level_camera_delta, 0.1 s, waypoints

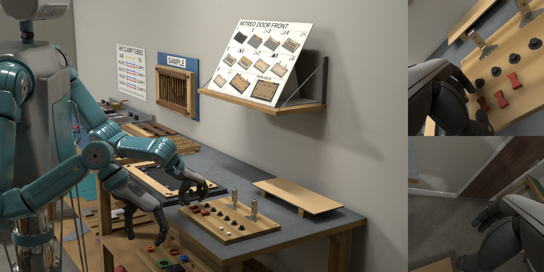R -140 540 1129, 0 100 0, 95 0 -31, 55, tips 15 12 124, 21 82 125, 4 82 126. L -35 640 1575, 0 100 0, -78 0 -63, 20, tips 17 -22 106, 17 -71 108, 6 -43 74. Base. Camera 656, 0 25 97, 100 0 0

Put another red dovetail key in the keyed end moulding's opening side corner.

R500500501500499500501t500500500i500500500m500500500 L500504501500500500499t500498500i500502500m500500500 B500500500
